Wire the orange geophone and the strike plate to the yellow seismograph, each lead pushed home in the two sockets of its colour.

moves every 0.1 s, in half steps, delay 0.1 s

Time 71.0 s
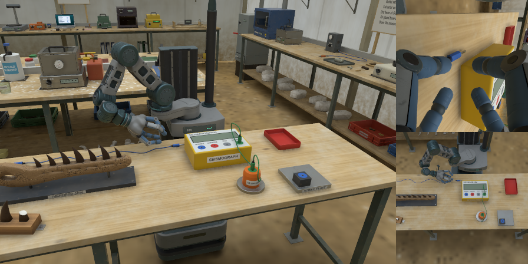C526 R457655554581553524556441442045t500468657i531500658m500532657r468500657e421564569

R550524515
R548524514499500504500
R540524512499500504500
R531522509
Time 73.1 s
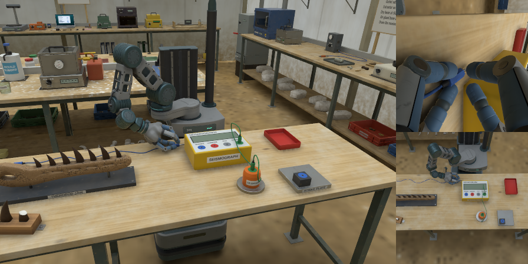C526 R472666558580556523557441443022t500479657i520500658m500520658r479500657e424565564

Rt500498501i504500500r498500501
Ri498500499m500499499
Rt500511494i476500488m500477488r518500491
R499506498t500524485i458500472m500459472r536500476
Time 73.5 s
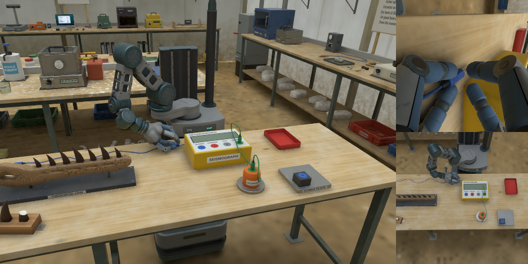C526 R472666558580556523557441443022t500479657i520500657m500520657r479500656e424565564

Rt500532477i454500459m500454459r546500461
Rt500531479i462500465m500462465
R498500499t500529480r544500463
R498494499
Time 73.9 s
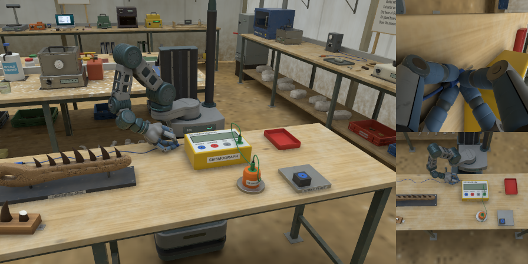C526 R472667558580556523557441443008t500482654i507500652m500509652r481500655e424565564

R500486500
R500478500t500525484i468500472m500467472r539500470
R500466500t500520489i474500480m500473480r533500478
R500458500t500515492i481500486m500480486r526500484
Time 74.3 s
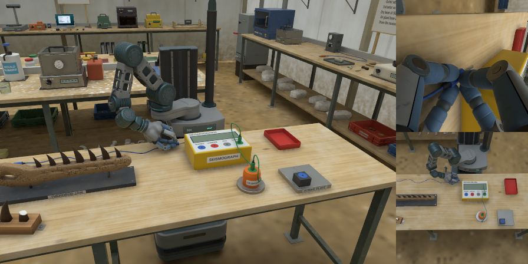C526 R472663558580556523558442443008t500481654i508500652m500509652r481500655e426562567

R501470502t500513494i483500489m500482489r523500487
R500488500t500517491i478500484m500477484r529500482
Rr528500482
R500500500t500512494i485500490m500484490r521500488
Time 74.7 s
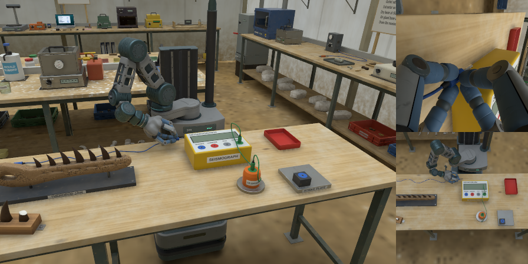C526 R472658558580556523558442443010t500481655i508500653m500509653r481500656e428560569

hold
R500494500t500510496i488500493m500488493r518500491
R500480500t500508497i491500495m500490495r515500493
R500462500501496504500t500507498i493500496m500492496r513500494
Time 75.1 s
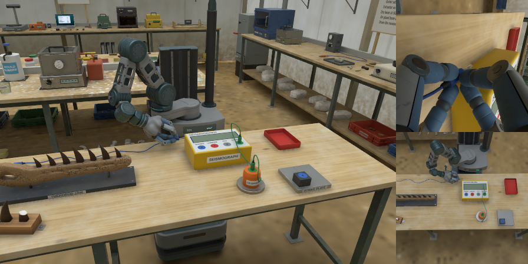C526 R472657558580556523557442443011t500480656i509500653m500510653r480500656e429559571

R499442502503492511500t500506497i494500496m500493496r512500494
R496432501504482522500t500507497i492500495m500491495r514500493
R491430502507472533500t500509496i490500494m500490494r515500492
R487438494505464545500t500510495i488500493m500488493r517500491
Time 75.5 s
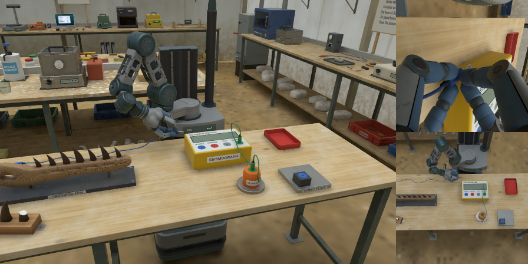C526 R471645559570565531569450447012t500480656i510500654m500510654r480500656e445552578

R482450482502456557500t500511494i486500491m500486491r519500489
R483460472495456559500t500512494i485500490m500485490r521500488
R491468462488462553500t500512494i485500490m500484490
R494472456484466545500e525498541
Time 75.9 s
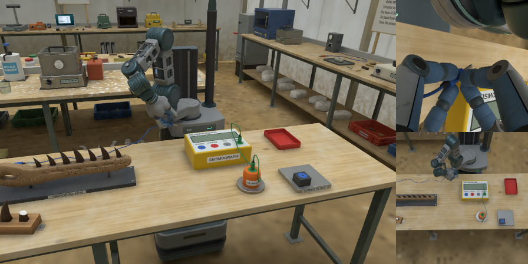C526 R466636555528585544594483472010t500480655i509500653m500510653r480500656e461550586

R501476454483470537500i486500491m500485491e506500535
R509478457481474530500e489500524
R513480458479478527500e476500510
R513482458478480525500
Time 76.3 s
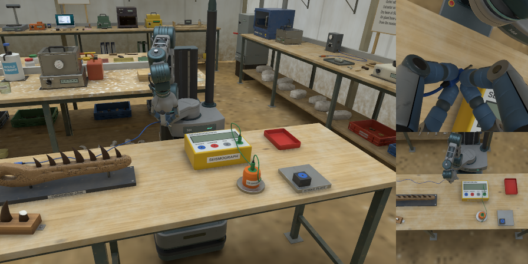C526 R466631545497593536600506492010t500480655i509500653m500510653r480500656e459550591

R524480455476478524500
R538476449469474526500
R553474443461472526500
R567474443455470524500
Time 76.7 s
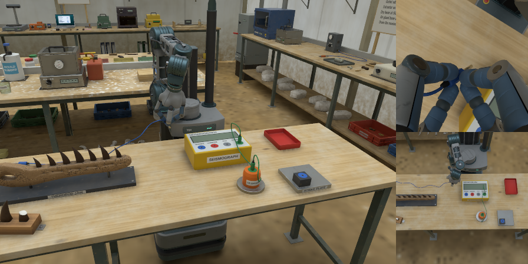C526 R471627535477596514597523505010t500480655i509500653m500510653r480500656e462550585

R583476448450468520500
R598484461448470513500
R602494474450472506500
R593512490456476499500t500509496i488500493m500488493r518500490
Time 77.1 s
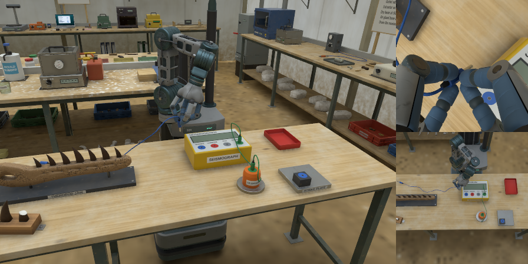C526 R489622524466591474591538515010t500480655i509500653m500510653r480500656e467550584

R580528499464480495500t500507497i491500495m500491495r515500492
R559542505475484494500t500509496i489500494m500489493r517500491
R538546505485490495500t500511495i487500492m500486492r519500489
R517538505493496496500i486500491m500485491r520500489
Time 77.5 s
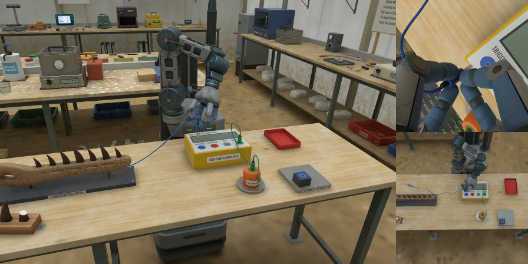C526 R504629523473582449590540517011t500480656i509500653m500510654r480500656e469550582

R505526504499498498500
R499512502
Rt500507497i492500495m500491495r514499493
Rt500503499i498500499m500498499r507499496
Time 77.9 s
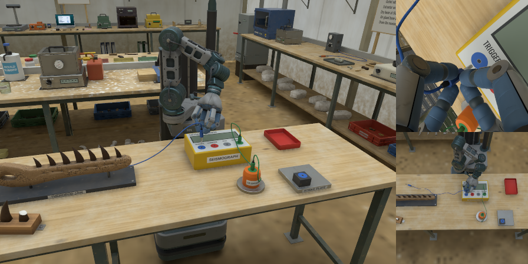C526 R506633523475581448590539518011t500480656i509500653m500510654r480500656e470550582

hold
Rr508499496
hold
hold
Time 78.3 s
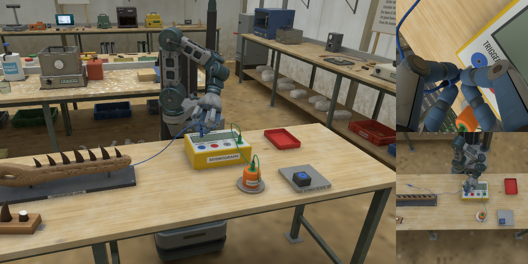C526 R506633523475582448590539518013t500479656i510500654m500511654r479500656e470550582

R502508501501500502500
R504516501501500504500
R504522499500500506500
R502526501502500507500
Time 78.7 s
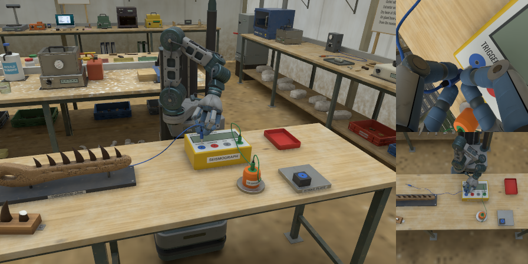C526 R506636523473581448589542518013t500479656i510500654m500511654r479500656e473550582

R502524501
R502518501
R500512500
R500508500
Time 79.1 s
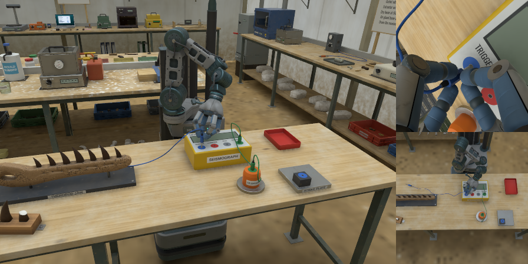C526 R506640524471581449588543518013t500479656i510500654m500511654r479500656e476550581

R500506500
hold
R500500500
hold
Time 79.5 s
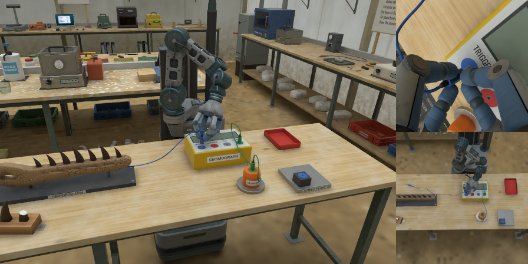C526 R506641524471581449588543518013t500479656i510500654m500511654r479500656e476550581

hold
R500506500507500496500t500508496i490500494m500490494r515499492
R501514498513500491500t500514493i483500489m500483489r522499488
R498520499511500493500m500482489r522499488
R500526500507498496500t500517491i479500485m500478485r527499484
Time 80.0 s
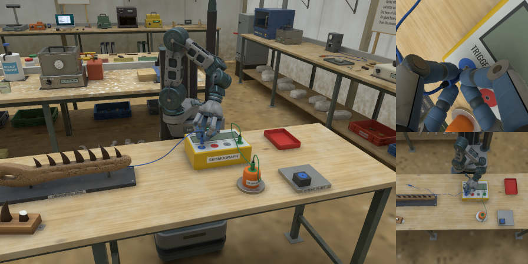C526 R506642524474585453590539520011t500480656i509500653m500510653r480500655e474550581

R502526501t500520489i475500481m500474481r531499480
R500530500t500523486i471500476m500470476r535499475
R500534500t500526483i468500472m500467471r538500471
R501528502t500529480i464500467m500464466r542500466
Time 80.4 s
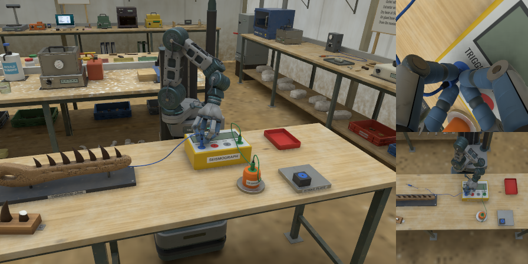C526 R506646524475585454590538521009t500481655i508500653m500509653r482500654e476550581

R501526502t500530480i463500465m500462464r543500464
Rt500528481r542500465
R501520498
hold
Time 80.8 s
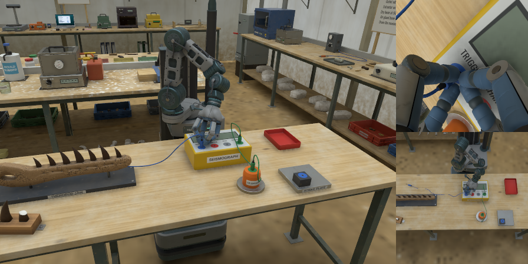C526 R506647524475585453590538520007t500483653i507500652m500509653r483500654e476550581

hold
R501508496
R499498496
R499496496
hold
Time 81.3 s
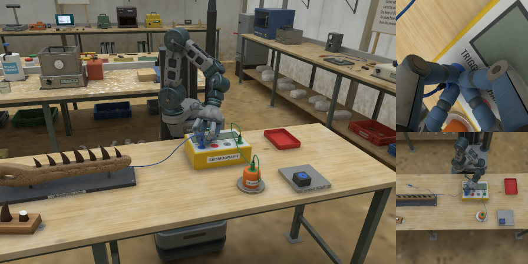C526 R506647524475586455590538522007t500483653i507500652m500509653r483500654e475550581

R499502496
R501506496t500527482i464500466m500463465r541500466
Rt500521488i473500478m500472477r532500477
R501504496t500507498i495500496m500494495r513500494
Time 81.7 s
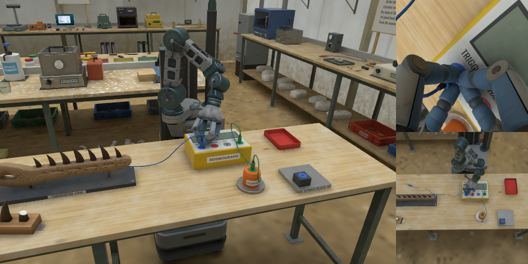C526 R506647524475586455590537521007t500483653i507500652m500509653r483500654e476550581

R499502496500500500500t500496504i513500505m500511504r496500503
R499500496t500494504i515500505m500513504r494500504
R499496496t500495504m500511504r493500504
R498494493t500489503i514500503m500514503r488500503
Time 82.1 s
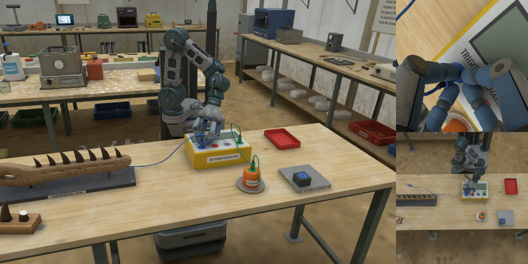C526 R507646524475586455590538521018t500480656i516500655m500516655r481500656e475550581

R499490496t500482501i521500502m500522502r480500502
R500488500t500490501i514500502m500515502r491500501
R503488505t500492499i519500500m500520501r492500499
R503490505t500499499i512500500m500515500r498500499
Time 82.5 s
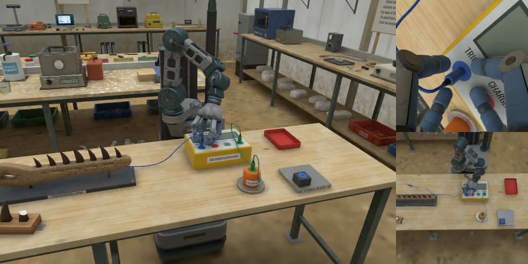C526 R506644524475586455590537521050t500465659i533500658m500533657r465500659e474550581

R503492503i503500500m500504500r499500499
Ri496500500m500496500
R500500500m500493500
hold
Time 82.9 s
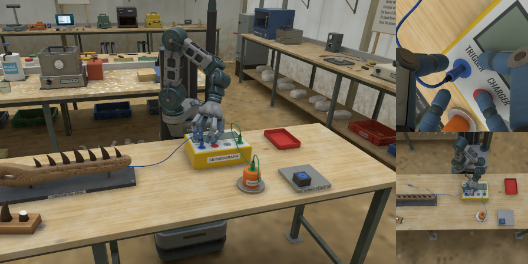C526 R507643524475586455590537521057t500464658i538500658m500540658r464500658e474550581

hold
R501492504
R504482507
R505464510
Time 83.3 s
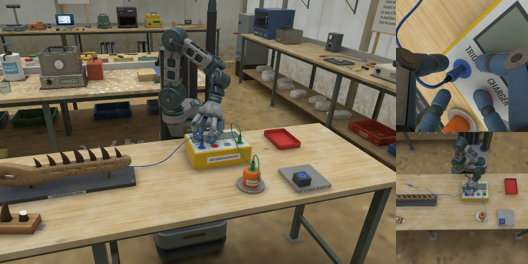C526 R507642525475586455590537521054t500464658i536500658m500536658r464500658e473550582

R503446509
R498426508500504500500
R489418503498508499500t500504500i496500500m500496500r504500500
R464426493494518494500t500509497i486500495m500486495r515500495
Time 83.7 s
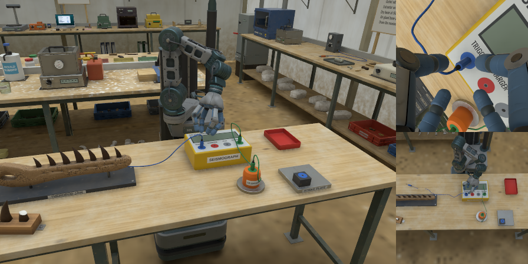C526 R507629527475586455591537520054t500464658i536500658m500536658r464500658e468550582

R440440486488530490500t500504500i496500500m500496500r503500500
R411460477483548487500t500512496i482500493m500482493r518500493
R394478472478560483500t500499501i501500501m500501501r499500501
R387490472473568479500t500497501i505500502m500505502r495500502
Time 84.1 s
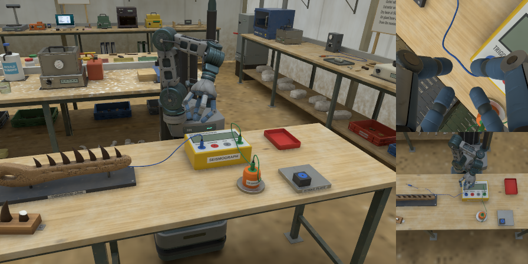C526 R493618523471584455595529493031t500474655i524500654m500524654r476500654e460550586

R388492477470572476500
R394494478468574476500
R399496482468574476500
R403498487466574475500
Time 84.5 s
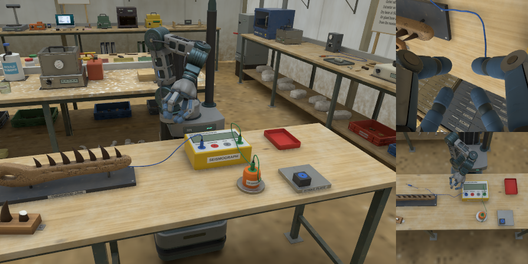C526 R469616518461580455580505441044t500468657i531500657m500531657r469500657e453551592

R406500492463572476500
R410500494461572478500
R412500494461570478500e497494518
R412500494458570479500e498492514
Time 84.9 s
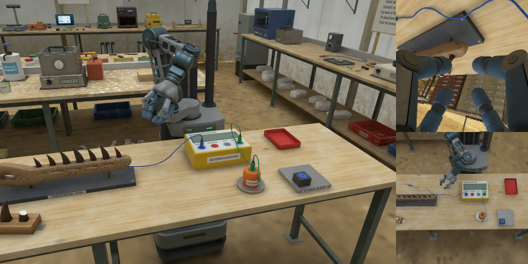C526 R450616517451576457538474411045t500468657i532500657m500532657r468500658e451551598

R411500496456570478500
R414502495456568480500
R416506495455568482500
R417514498453568484500
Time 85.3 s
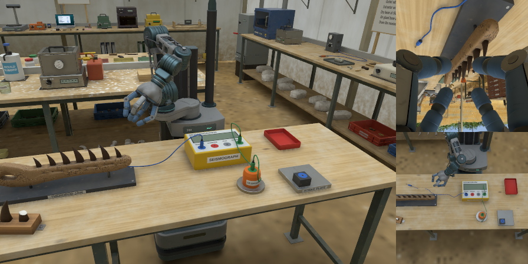C526 R431617516441571462487445418045t500468657i532500657m500532657r468500658e452550599

R419520498451566483500
R421532499448566484500
R422544503448566486500
R422556503447564488500
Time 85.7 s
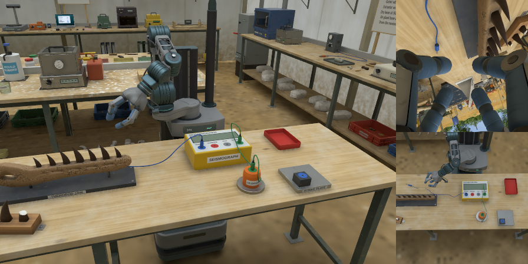C526 R413622516432566469447426459045t500468657i532500657m500532657r468500658e455549593

R421564505447562490500
R419572507447560490500
R417576506446558492500e486522416
R419576505449552495500
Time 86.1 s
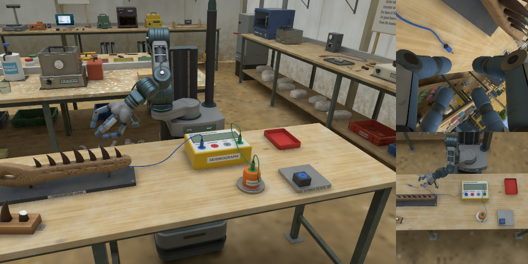C526 R395636517424561478435425517045t500468657i532500657m500532657r468500658e455552577

R422572502455546497500
R436560497465536498500
R451548496475524499500
R470532495484514499500
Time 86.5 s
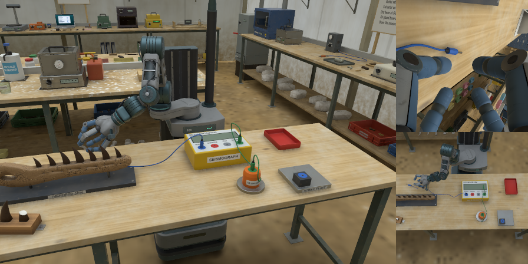C526 R380649518419557485446438556045t500468657i532500657m500532657r468500658e449559562

R485520495490508499500
R494508498
R498502499
hold
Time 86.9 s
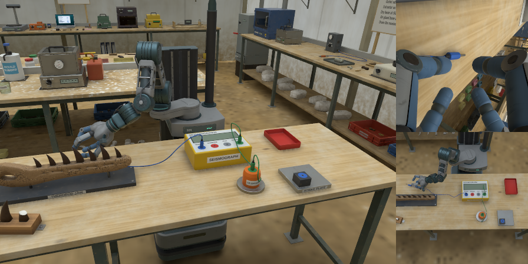C526 R376653518419556486449442563045t500468657i532500657m500532657r468500658e448561559

hold
hold
R490506497500502500500
R479514494500506500500
R464524489500512500500
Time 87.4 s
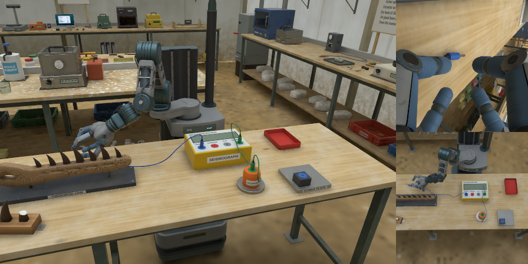C526 R375654517419556487449442563045t500468657i532500657m500532657r468500658e447563557

R454530486499516502500
R451534489499514502500
R455534490500510500500
R464528493500506500500
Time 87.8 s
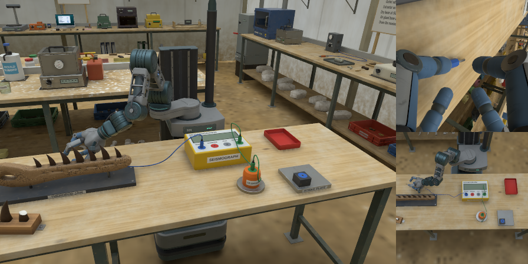C526 R365660515417556495456441568045t500468657i532500657m500532657r468500658e441571549

R474522496
R484516497
R491510502
R496504501
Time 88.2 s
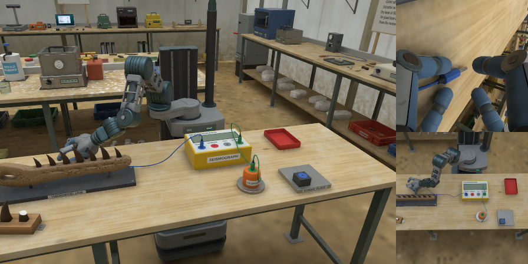C526 R360665514417556497458441569045t500468657i532500657m500532657r468500658e438574547

hold
Rr499500500
hold
Rt500499501
R500502500t500504500i495500500m500495500r504500500
R500504500
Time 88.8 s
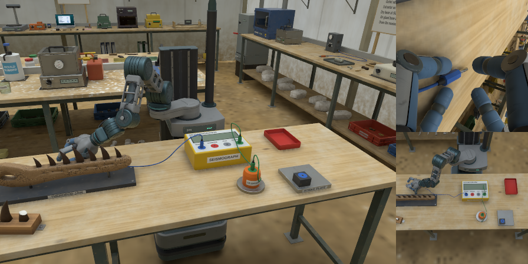C526 R360665514417556497458441569043t500469657i531500657m500531657r469500657e438574547

R502506501500502500500t500505500i495500500m500495500r504500500
R502506499t500504500i495500500m500495500r504500500
R502506499t500504500i495500500m500495500r504500500
R502506501t500504500i495500500m500495500
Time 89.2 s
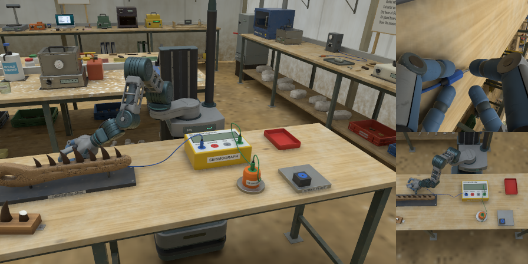C526 R360666514417556497458441569030t500476657i525500657m500525657r476500657e438575546

R502506501t500504501i495500500m500495500r503500501
R502508499t500498501i495500500m500495500r498500501
R502508499500502500500i495500500m500495500
R501508498t500497500i495500500m500495500
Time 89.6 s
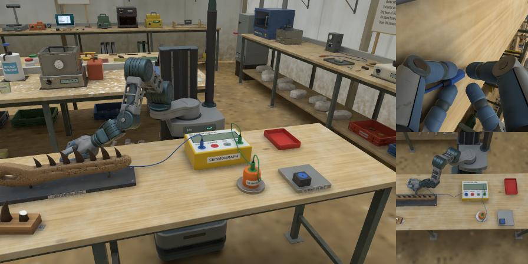C526 R361666515417556498459441570022t500478657i519500658m500519657r478500657e438576545

Rt500499500i504500500m500504500r499500501
Rm500505500
Rt500505498i489500495m500489495r508500497
Rt500519490i467500481m500467481r528500484
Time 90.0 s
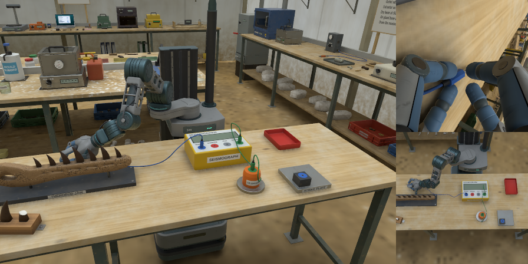C526 R361666515417556498459441570023t500478657i520500657m500520657r479500657e438576545

Rt500530480i453500463m500453463r543500466
Rt500532478i460500463m500460463r545500461
R500502500
R500498500r544500462
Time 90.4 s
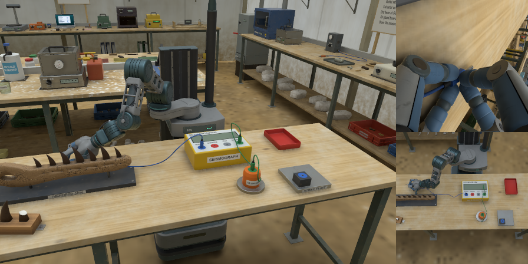C526 R361667514417556498459441570008t500481655i508500653m500508653r481500655e438576545

R502490501
R502482501t500526484i467500472m500467472r539500470
R501470498t500521488i473500479m500473479r533500477
R501458498t500516492i479500486m500479486r526500484
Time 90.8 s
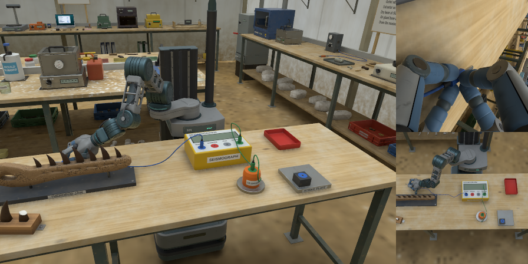C526 R361664514417556498459441570008t500481655i508500653m500508653r481500655e439573547

R500462500t500512494i484500490m500484490r521500488
R499480502
hold
hold
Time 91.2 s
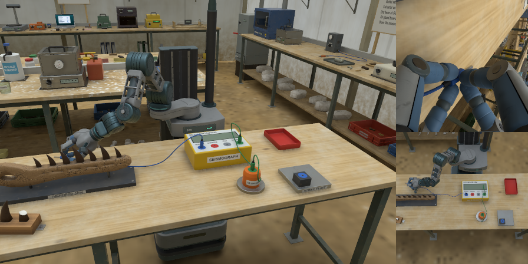C526 R361659514417556498459441570010t500480655i509500654m500509654r481500656e440570550

hold
R506486500504496501500t500512495i485500491m500485491r519500490
R511470503508490500500t500509496i488500493m500488493r516500491
R522446509513482498500t500508497i491500495m500491495r514500493
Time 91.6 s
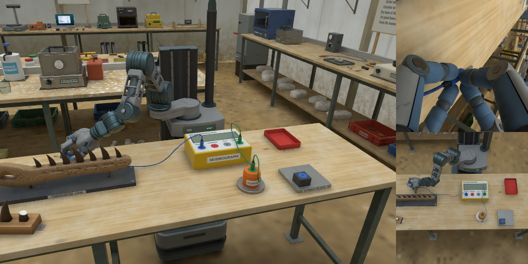C526 R362656515417556497457439567010t500480656i509500654m500509654r481500656e441568552

R531428514520476498500
R549414517527466500500t500507497i492500495m500492495r512500494
R566408518535458500500t500509496i490500494m500490494r514500493e533444604
R580412518539454501500t500510495i488500493m500488493r516500492
